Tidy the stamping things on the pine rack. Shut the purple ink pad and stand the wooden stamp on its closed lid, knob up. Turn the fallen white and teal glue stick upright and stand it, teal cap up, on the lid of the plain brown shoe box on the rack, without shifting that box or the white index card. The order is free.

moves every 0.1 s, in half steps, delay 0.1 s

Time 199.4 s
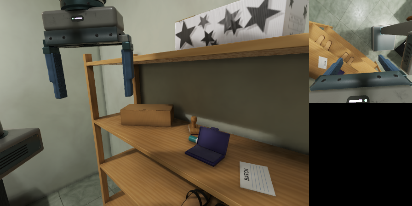C512 R474511319500600500400500506110e398419349

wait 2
R503506496496502499500
R508512489490502499500
R515520482484504496500
R522524475478504495500e522506519
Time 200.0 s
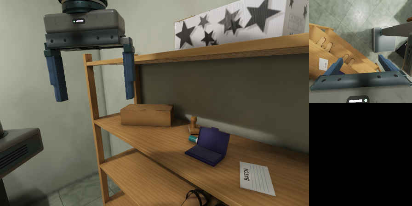C512 R475513318501600496400501507110e399420349

R526528469475506493500e527510528
R534528468469504490500e530510534
R539526467466502485500e528512536
R544518470462498483500e528512544
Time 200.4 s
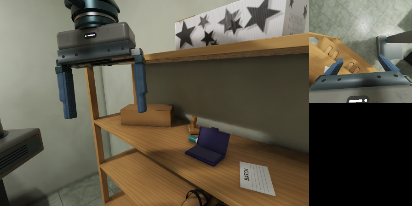C512 R481518312506597477401509509110e404421354

R552512475462496479500e528514550
R559500484463492475500e525514558
R561492494465488473500e522514561
R564482506469484472500e516514565
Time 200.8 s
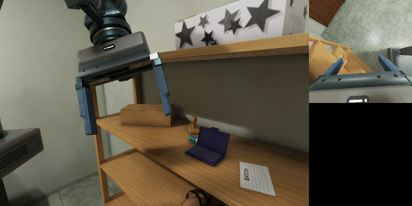C512 R492520307522586455403526502110e409424363

R562478518473482472500
R559474528477480475500
R554470535481478477500
R545470540486478480500
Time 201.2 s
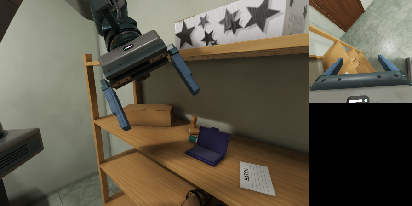C512 R504515312543572445411542484110e412427376

R537474539490480483500
R528478534492484485500
R521484527495488489500
R512490518
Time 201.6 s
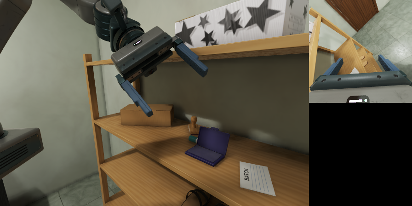C512 R511511319558562448419550470110e411429386

R505496507498498498500
hold
hold
hold
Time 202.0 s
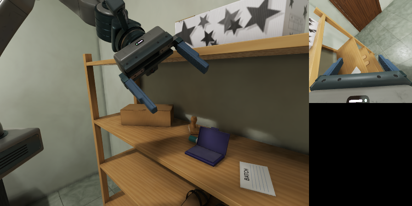C512 R512510321560561448420551468110e411430389

hold
R500502500
R500510500e497506492
R498522500e497520492
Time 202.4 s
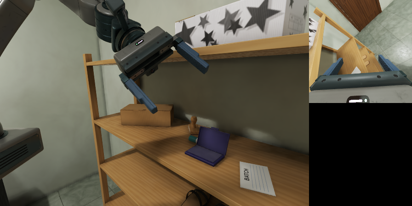C512 R512511321560561448420551468110e411430388

R498536498e497536496
R500546500e502546500
R500558500e507552505
R500554500e505550505
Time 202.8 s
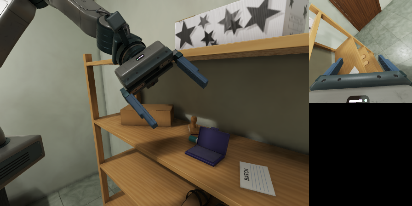C512 R512520321560561448420551468110e411439388

R500550500e503548504
R500542500e500544500
R500542500e500544500
R500542500e498544500
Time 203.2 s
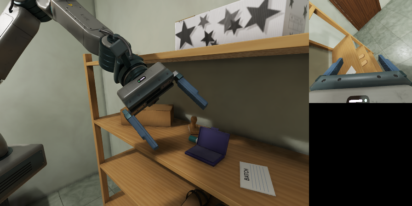C512 R512528321560561448420551468110e412446389

R500544500e498544500
R500544500e498544498
R500546500e500544500
R498544500e500544500
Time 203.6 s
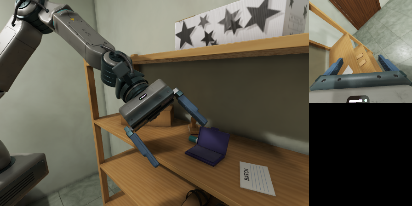C512 R512537321560561448420551468110e412455389

R498544500e500544500
R500542500e498544498
R500542500e498544498
R500536500e495540493
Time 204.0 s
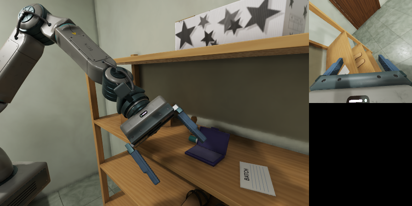C512 R512546321560561448420551468110e412464389

R500524500e493528493
Re495514495
hold
hold
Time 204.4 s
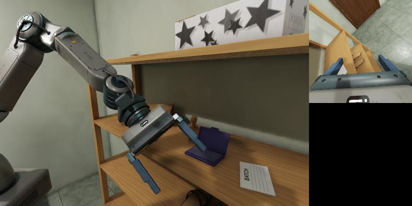C512 R512550321560561448420551468110e410470388

hold
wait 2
R508500503498498500500
R519496507494492497500
R534490515489486494500
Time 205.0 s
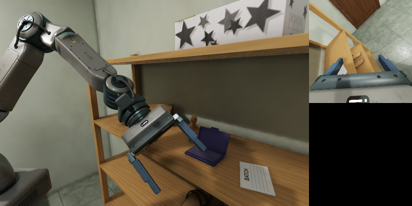C512 R513550321561560448421551467110e411471389

R547486524485482492500
R557484540481476493500
R565482557476470495500e525558572
R567482575476464497500e523570586
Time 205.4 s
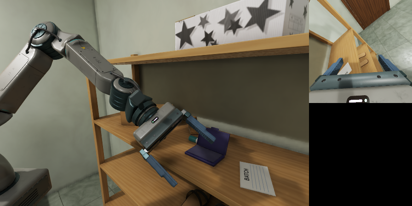C512 R521548326569553451428551453110e415476396

R566486597476460501500e518580593
R560490615475456505500e510586594
R549496630474456511500e502592595
R534504638476458515500e492596592
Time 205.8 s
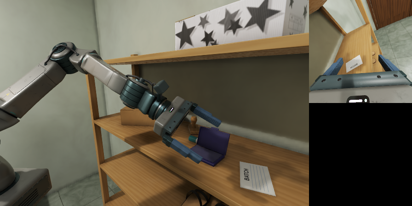C512 R534545344581546463444540428110e418491413

R518512636475464519500e485596587
R505516630475468521500e478592576
R494518618477474521500e473582565
R485518601479480519500e473574553
